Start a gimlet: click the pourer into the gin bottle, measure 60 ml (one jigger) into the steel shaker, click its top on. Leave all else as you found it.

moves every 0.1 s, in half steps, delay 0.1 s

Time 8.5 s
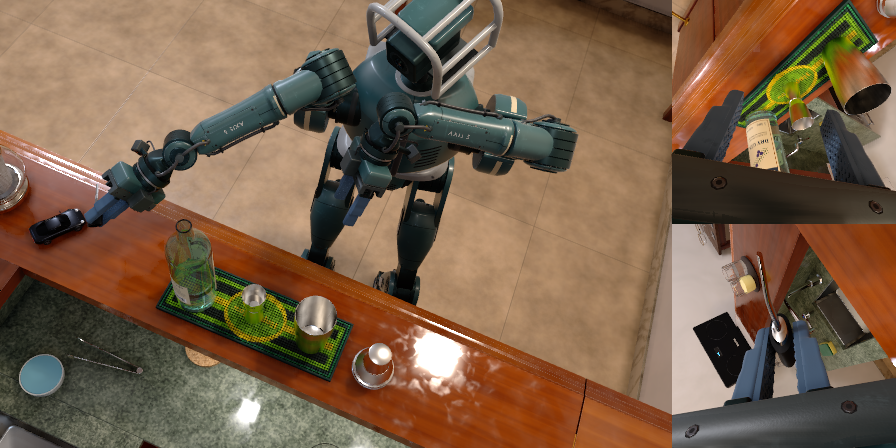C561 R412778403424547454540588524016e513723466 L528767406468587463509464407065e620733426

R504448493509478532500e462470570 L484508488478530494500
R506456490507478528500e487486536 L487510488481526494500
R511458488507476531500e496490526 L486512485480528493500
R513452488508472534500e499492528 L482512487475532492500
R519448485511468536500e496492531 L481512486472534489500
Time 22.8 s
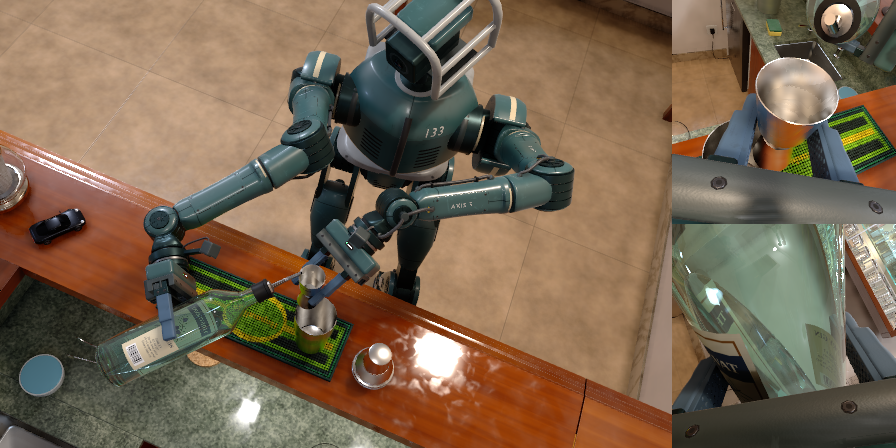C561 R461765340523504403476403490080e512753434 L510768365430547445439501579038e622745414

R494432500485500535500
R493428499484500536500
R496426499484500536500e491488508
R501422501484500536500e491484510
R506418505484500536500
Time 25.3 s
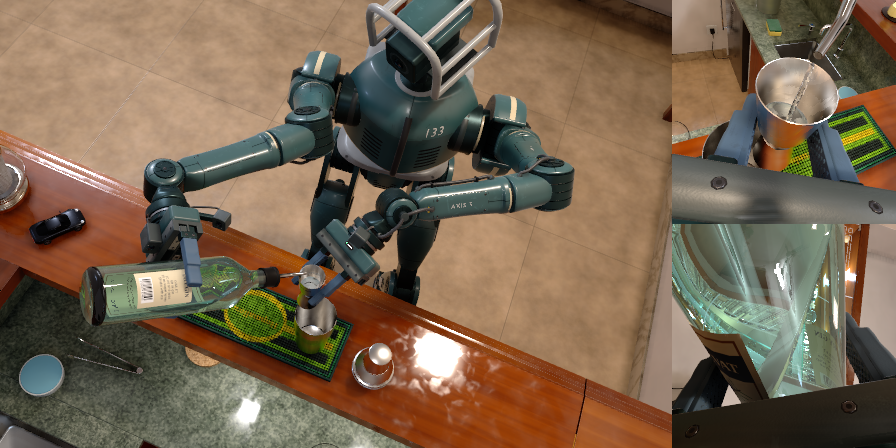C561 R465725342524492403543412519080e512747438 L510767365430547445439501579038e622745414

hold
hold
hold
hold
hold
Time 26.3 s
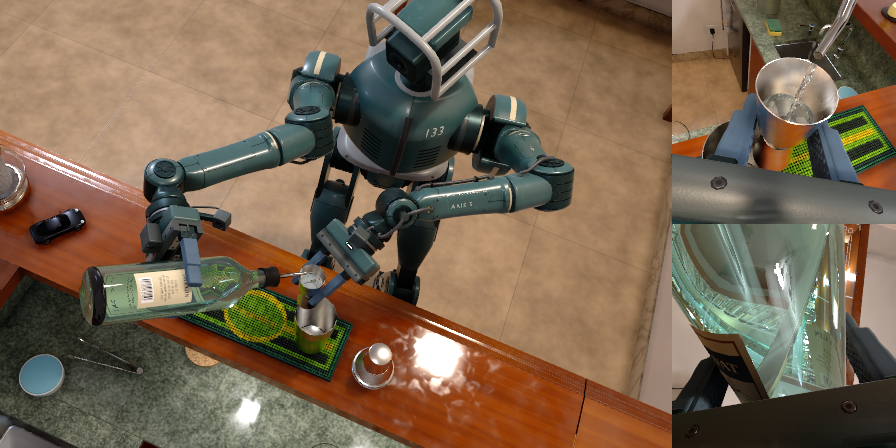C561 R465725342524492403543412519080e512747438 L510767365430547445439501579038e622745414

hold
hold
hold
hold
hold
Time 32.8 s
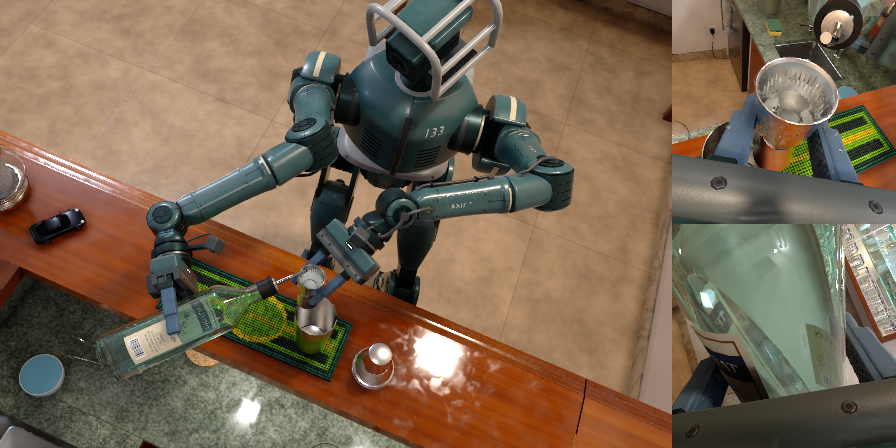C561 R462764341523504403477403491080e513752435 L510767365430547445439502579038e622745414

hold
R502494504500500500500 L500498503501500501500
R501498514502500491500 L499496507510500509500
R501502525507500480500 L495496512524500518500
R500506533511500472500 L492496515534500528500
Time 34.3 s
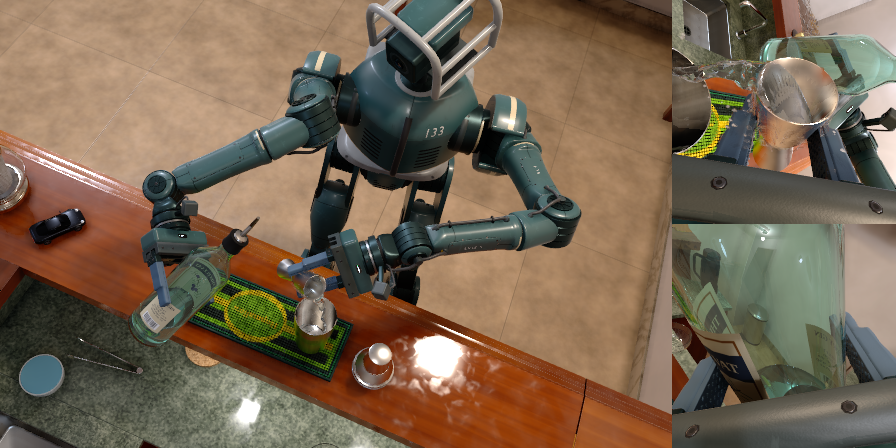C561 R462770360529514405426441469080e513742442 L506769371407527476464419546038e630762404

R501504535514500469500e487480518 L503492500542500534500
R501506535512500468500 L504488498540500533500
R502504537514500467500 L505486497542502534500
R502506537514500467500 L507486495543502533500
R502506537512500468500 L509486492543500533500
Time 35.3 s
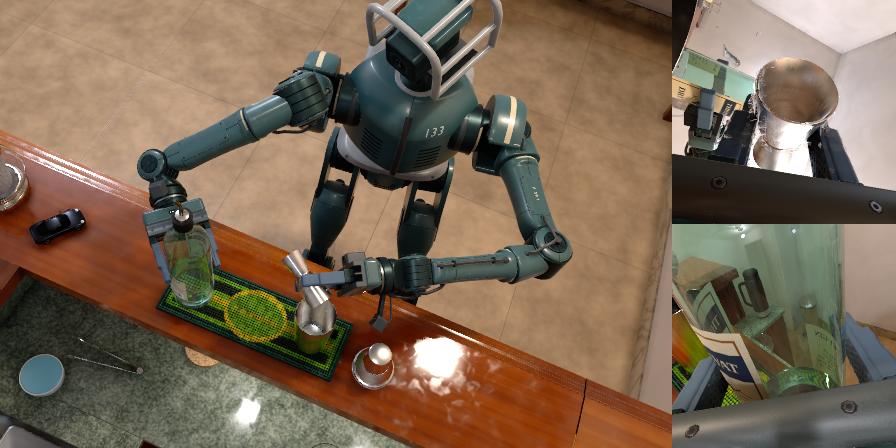C561 R462779377538517409408499461080e506737447 L509763368403483480522407472038e633786399

R501518501500500500500
L501498501
hold
hold
hold
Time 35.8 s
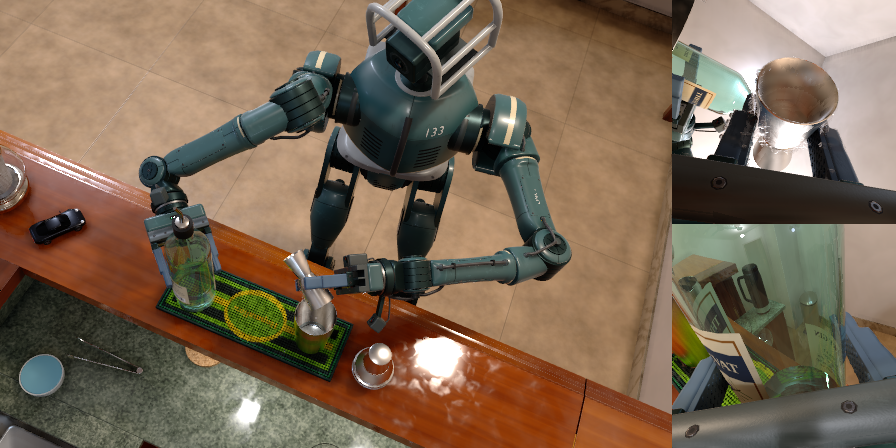C561 R462783377538518409408499461080e505738446 L509762367404481479525409468038e633786399

hold
hold
hold
hold
hold
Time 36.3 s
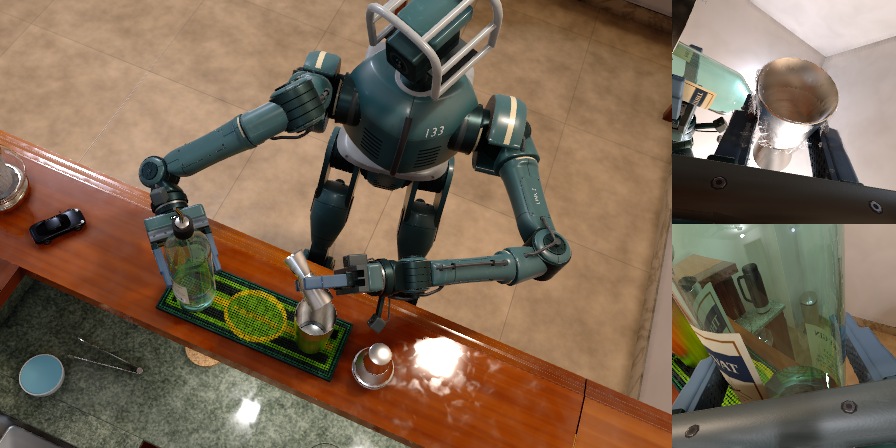C561 R462783377538518409408499461080e506738446 L509762367404481479525409468038e633786399

hold
R500496503499500499529 L500500503487500491500
R501500501 L500500503475500480500
R501504501501500499500 L500500503463500472500e500474503
L499504501457500467500
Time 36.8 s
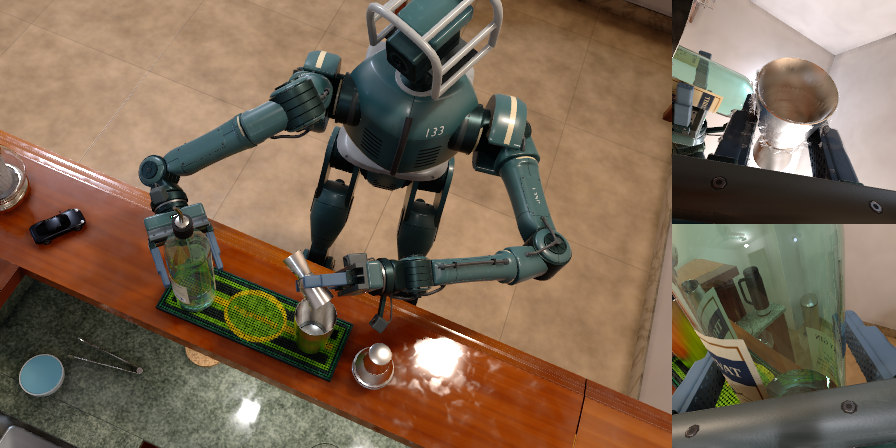C561 R462783377538516409408499461097e505738446 L509762368403488481516404479038e633784399

L496504502454500462500
R497500503 L493504502454498462500
R490496520 L486504504454498462500
R483492541e485484516 L482506502457496461500
R476488557 L476504506457494461500
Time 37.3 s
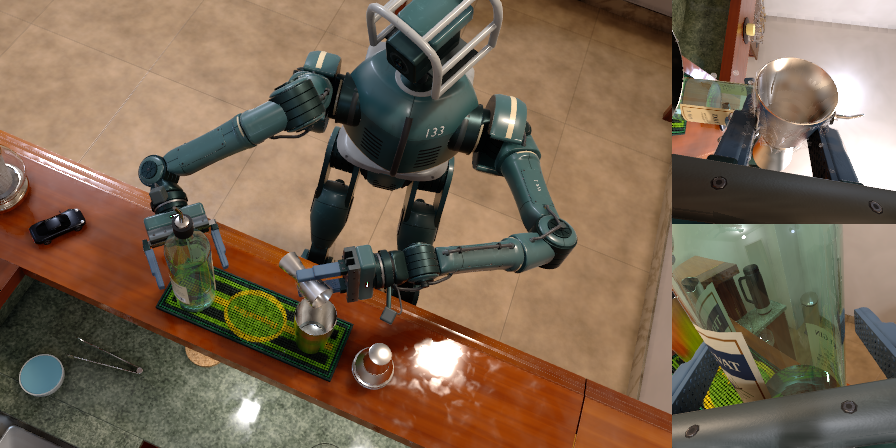C561 R461783379538517409408500461109e505738446 L507764368402510481487402516038e631774401

R473484567 L473504506455494460500
R473472567500496500500 L469506507457494459500
R475462561500494500500 L466506505458494460500e447436533
R479448554500492500500 L466504505458492460500
R482444548500490500500e479472545 L468504506457492459500
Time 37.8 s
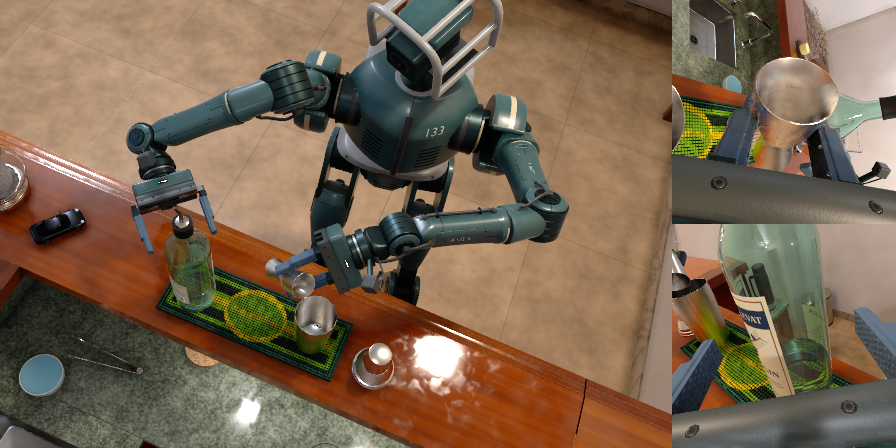C561 R454776396541517410409500459109e499732454 L499766369413536466451430552038e618754409

R488448538500490500500e478468552 L468502506457492459500
R490460529500492500500e483476541 L468504506458494460500
R495478514 L469506505460494461500
L472514502458494463500
L475536501463494467500
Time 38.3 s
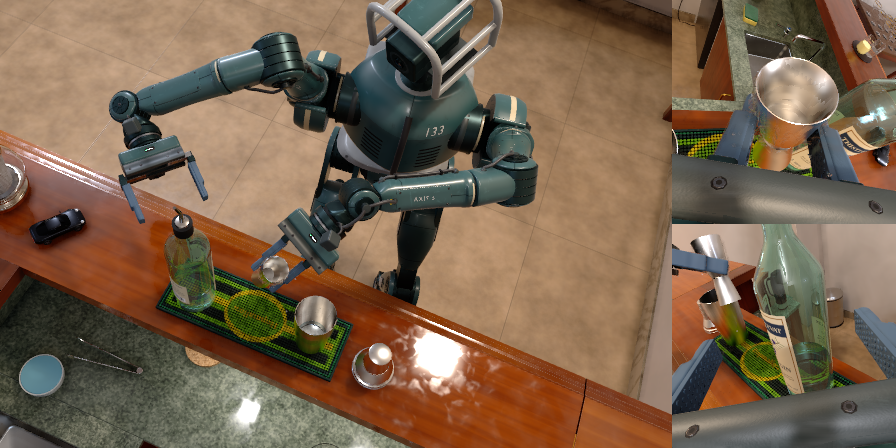C561 R452766404546517413412500453109e496727462 L491767370431547445430476567038e601745419

R500500500 L476562503469494472500
L485588502481496483500e464510513
L493606502492498491500e479516500
L500608500e487524488
L500602500e488530484
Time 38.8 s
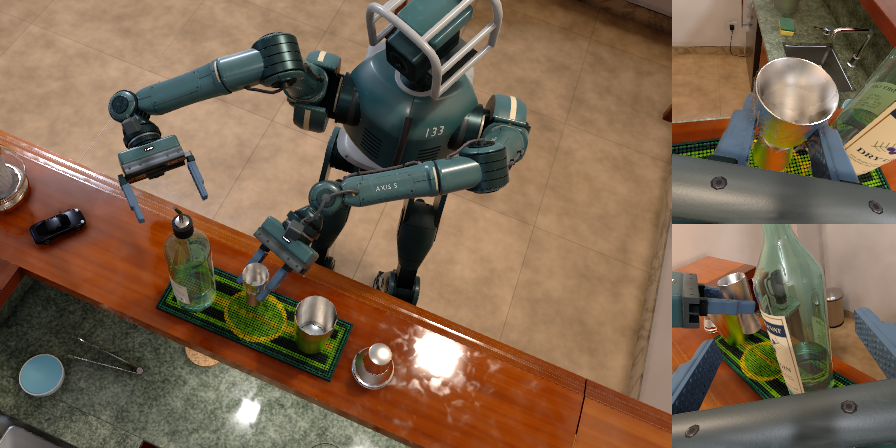C561 R452766404546517413412500453109e496727462 L487787371442547434426502567038e592748422

L500578500e493534481
L500552500e500534476
L501532499
L500524500
L500514500
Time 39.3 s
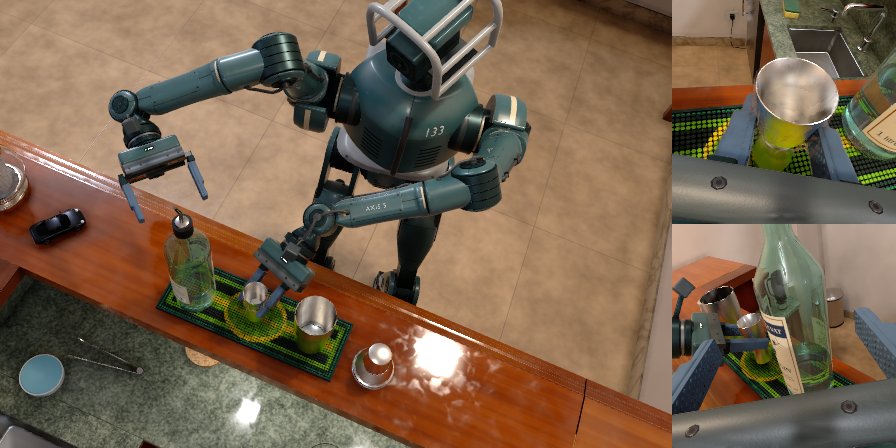C561 R452766403546517413412500453109e496727462 L487802371442547434426502567038e591755418

hold
hold
hold
hold
hold
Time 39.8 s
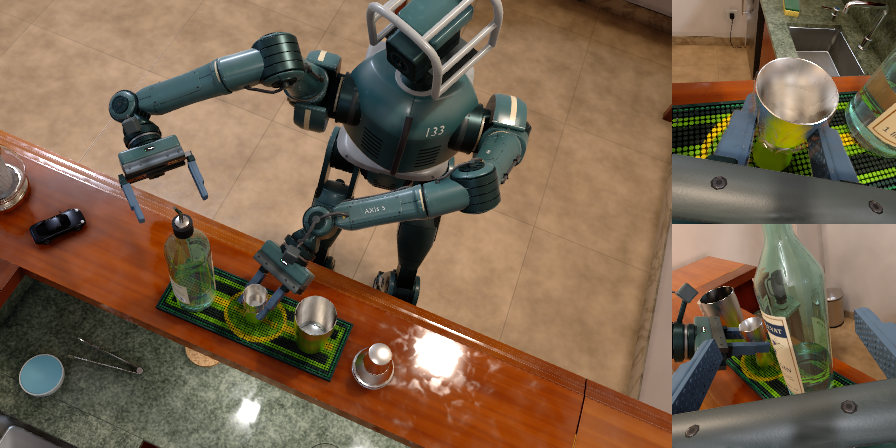C561 R452766404546517413412500453109e496727462 L487804371441547434426502567038e591755417

R500500497
R498500496
hold
hold
hold
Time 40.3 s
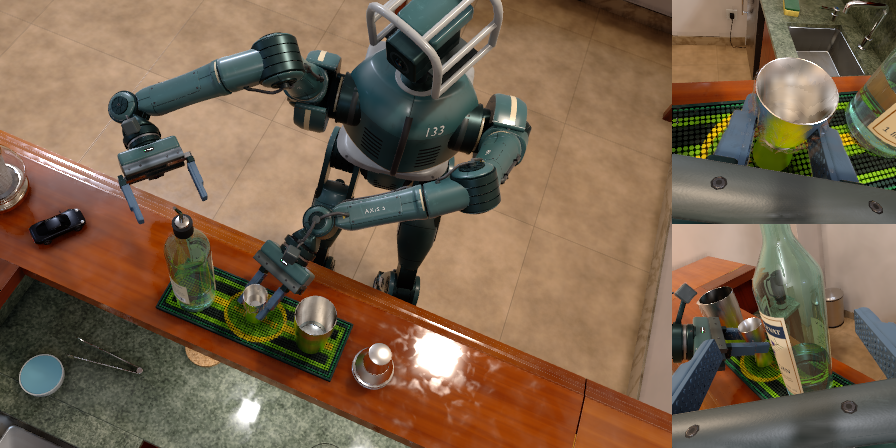C561 R451766403546517413412500453109e495728462 L487804371441547434426502567038e591755417

L500500500500500500522
hold
hold
hold
hold
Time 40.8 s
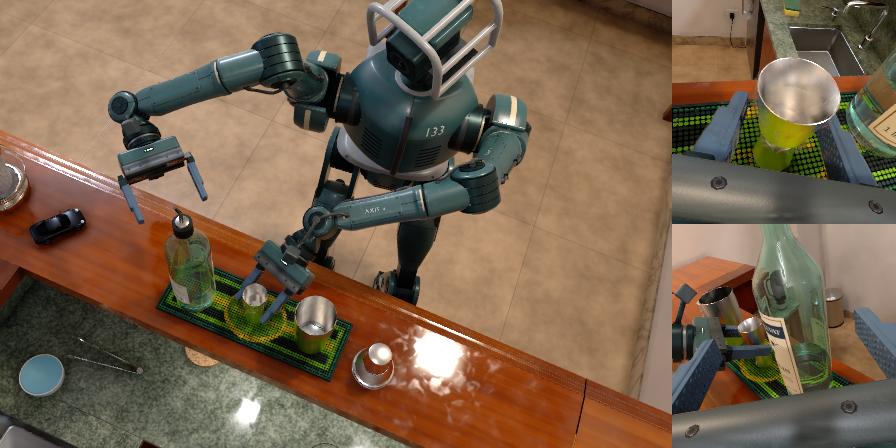C561 R451766403546517413412500453109e495728462 L487804371441547434426502567060e591755417

hold
L506494508
L517486520
L533474538
L548460551
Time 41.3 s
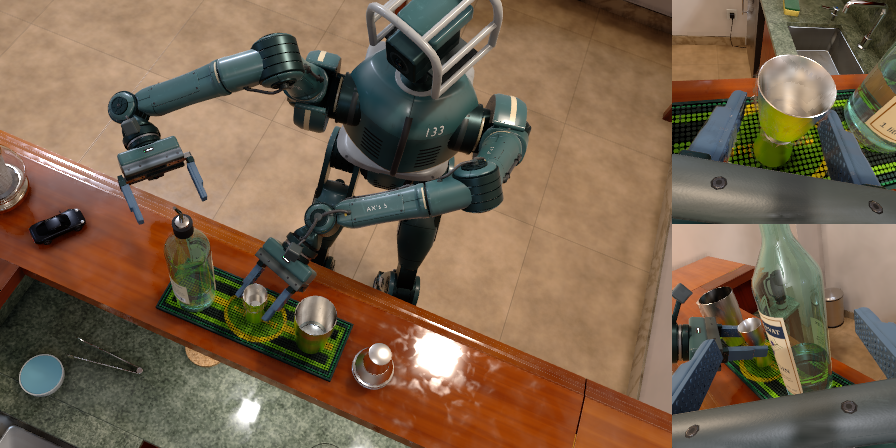C561 R451766403546517413412500453109e495728462 L490802374441547434426502567060e594752418

L564448554501500499500
L579436546507500495500
L588430525511498491500
L592426502515496489500e589454520
L595432483518496486500e589470515
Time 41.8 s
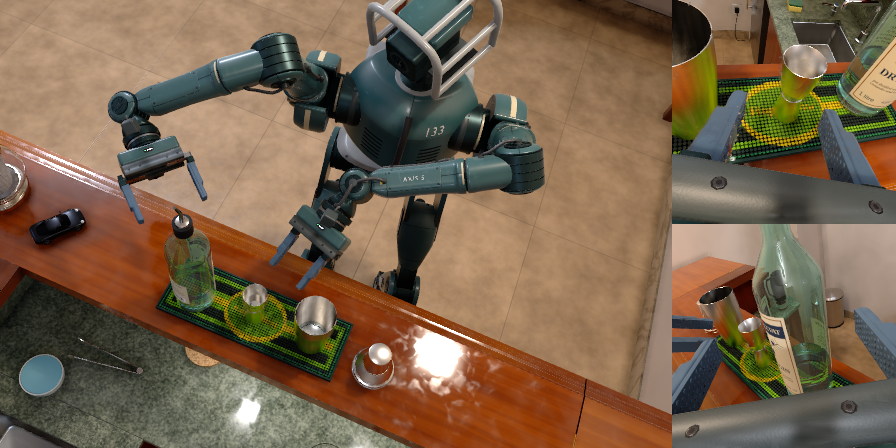C561 R452766403546517413412500453109e495728462 L508787384444552436425501566060e614738421

L602440470519496485500e588488503
L602462457520496483520e580506491
L603488444522496485500e571520483
L598516435522494485500e560530478
L591536428519494485500e548536473
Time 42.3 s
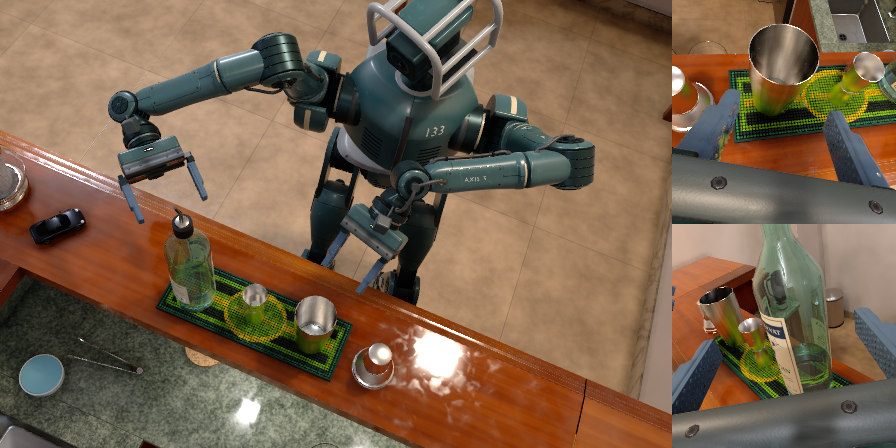C561 R451766403546517413412500453109e495728462 L534777373454569444423500563079e635740419

L581546430518496486500e537538474
L573548433515496489500e530534478
L558540447511498491500
L542528462507498493500
L526516477505498494500
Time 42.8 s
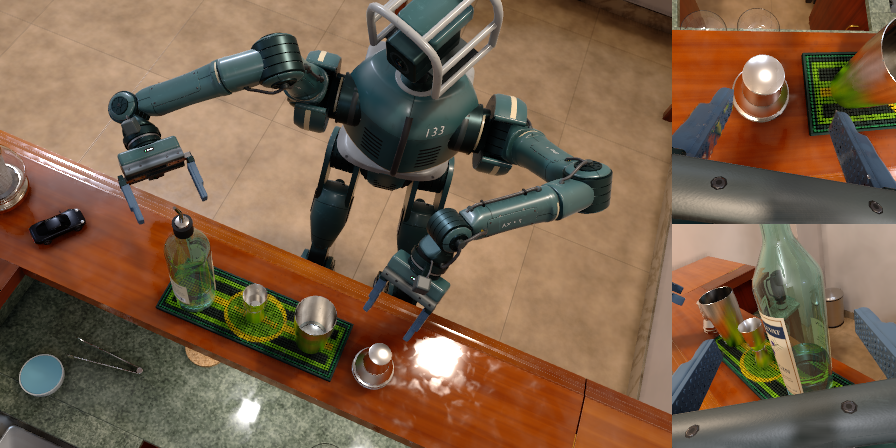C561 R452766403546517413412500453109e495728462 L552787358463580453421500561080e641747415

hold
hold
L499500501
hold
hold
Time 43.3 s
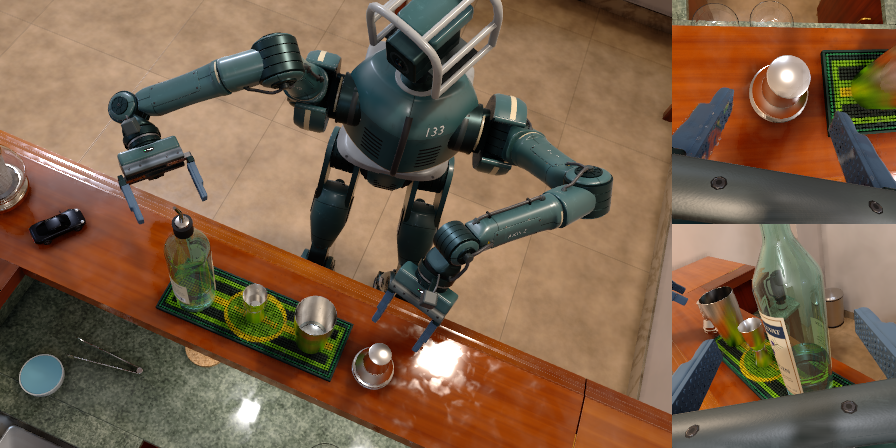C561 R451766403546517413412500453109e495728462 L555789355466582454420500561080e642749414

hold
L499500499
hold
L499502499
hold
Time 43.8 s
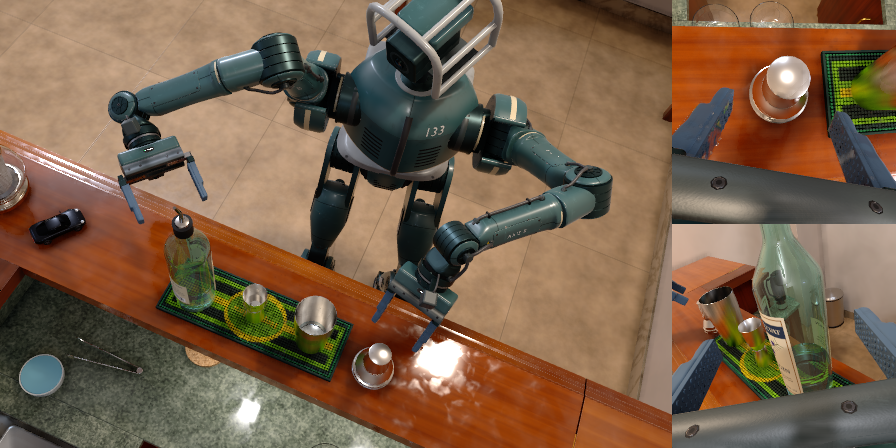C561 R451766403546517413412500453109e495728462 L555789355466582454420500560080e642749413

hold
L492514491500500500494
L485532481500500500488
L479548473
L476554470e472520483
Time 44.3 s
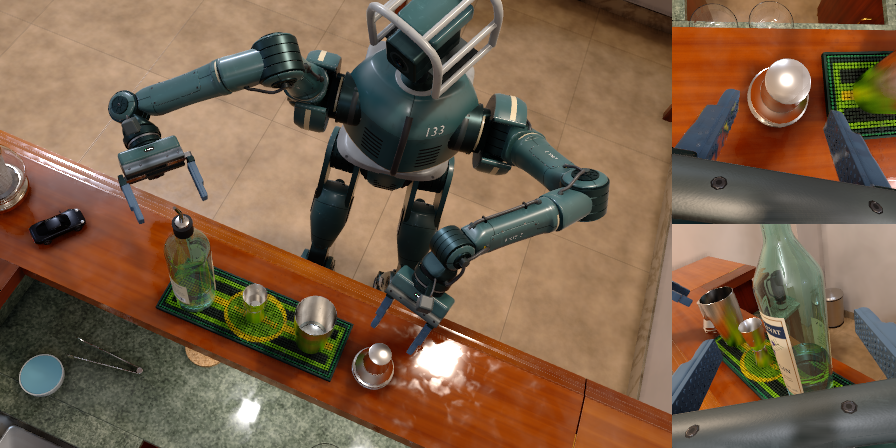C561 R452766403546517413412500453109e495728462 L553792354466582454420500561068e640750412

L477552472
L480544474
L485536478
L489530482
L492518491
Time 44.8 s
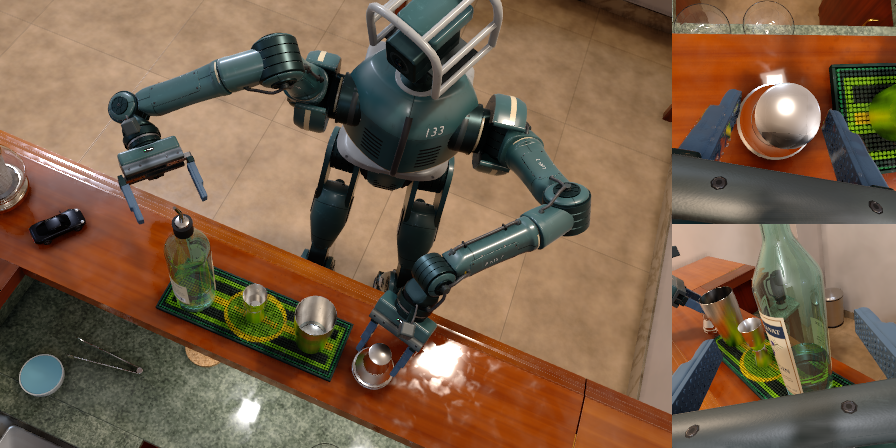C561 R451766403546517413412500453109e495728462 L548805346466582455420500561068e632757407

L497506497
hold
L500500500500500500460
L500500500500500500460
L500500500500500500460
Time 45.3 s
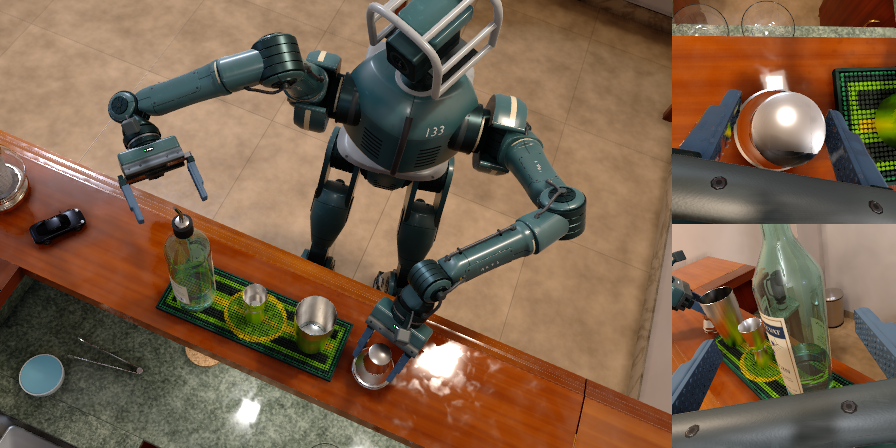C561 R451766403546517413412500453109e495728462 L547807345465582454420500561064e632757407

L500500500500500500465
hold
hold
hold
hold
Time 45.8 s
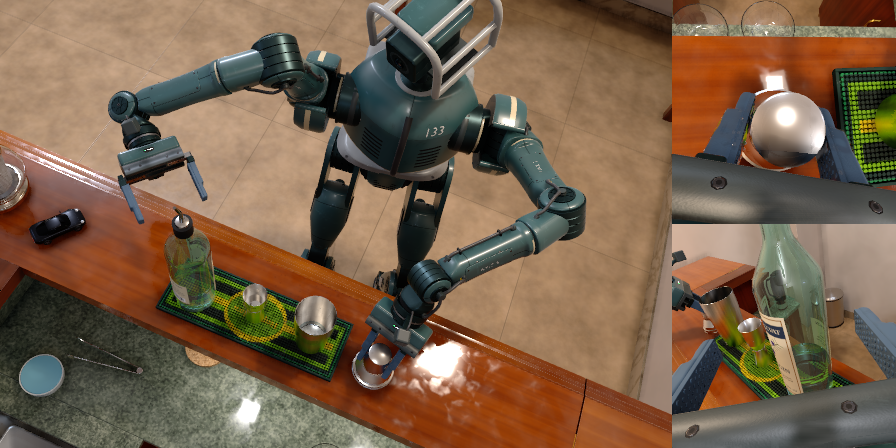C561 R451766403546517413412500453109e495728462 L547807345466582454420500561047e632757407

L500478500
L500452500e496480510
L501420501e494470516
L501402501e490468518
L499390501e483470517
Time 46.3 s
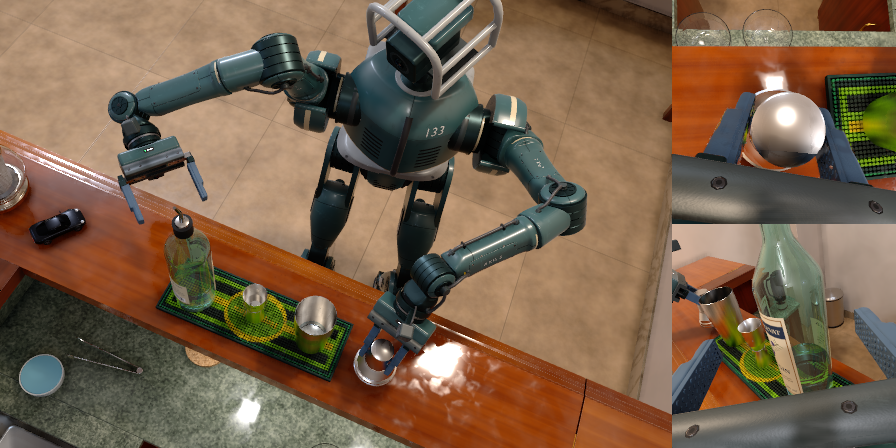C561 R451766403546517413412500453109e495728462 L547795345466582454420500561047e631752409

L497388503e476470518
L489390506500500503500e464470519
L474400511502500507500e453474520
L442432523505500512500e446484516
L413468535507500517500e444496509
